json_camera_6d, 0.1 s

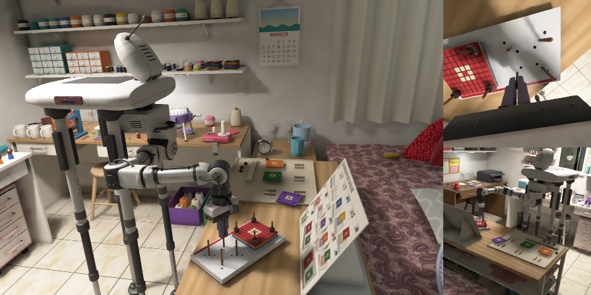R 6 287 1103, 5 94 34, -75 26 -61, 5. Base. Camera 723, -5 -94 -34
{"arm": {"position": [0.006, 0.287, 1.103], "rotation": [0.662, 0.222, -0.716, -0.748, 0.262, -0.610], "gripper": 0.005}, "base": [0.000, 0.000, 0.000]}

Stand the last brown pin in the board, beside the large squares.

{"arm": {"position": [0.006, 0.293, 1.105], "rotation": [0.662, 0.221, -0.716, -0.747, 0.264, -0.609], "gripper": 0.000}, "base": [0.000, 0.000, 0.000]}
